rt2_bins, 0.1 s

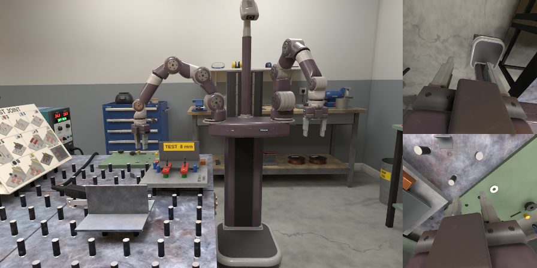R 144 -586 131, 1 0 -100, -50 -87 -1, 41. L 328 261 231, -1 0 -100, -3 -100 1, 65. Base. Camera 1570 -211 481, -98 -3 -19, -3 100 -2

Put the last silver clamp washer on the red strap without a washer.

0 115 120 118 128 128 128 143 128 128 128 128 128 128 79 128 128 128
